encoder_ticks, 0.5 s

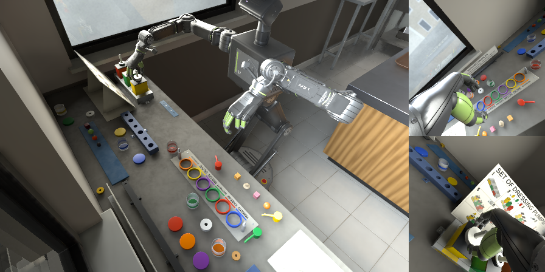R joints 97 79 -97 93 85 -55 5, 509 -457 148, -1 -6 -100, 99 16 -2, 39, tips 15 18 124, 24 72 125, 6 73 125, -10 43 56, -22 42 51. L joints 140 72 -106 113 93 -86 40, 424 328 348, -1 0 -100, -100 0 1, 58, tips 15 -11 124, 24 -83 125, 7 -83 125, -10 -40 66, -22 -39 60. Torso joints 457. Base. Camera 872 785 962, -38 -57 -73, -83 55 1
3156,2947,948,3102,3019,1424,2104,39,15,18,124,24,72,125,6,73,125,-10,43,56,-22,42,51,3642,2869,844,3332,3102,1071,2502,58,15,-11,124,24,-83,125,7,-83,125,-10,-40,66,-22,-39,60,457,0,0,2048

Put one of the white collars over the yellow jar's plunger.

3175,2847,914,3170,2698,1134,2879,24,18,44,117,22,59,122,6,61,121,-11,43,55,-21,41,52,3641,2868,844,3331,3101,1072,2501,58,15,-11,124,24,-83,125,7,-82,125,-10,-40,66,-21,-39,60,457,0,0,2048
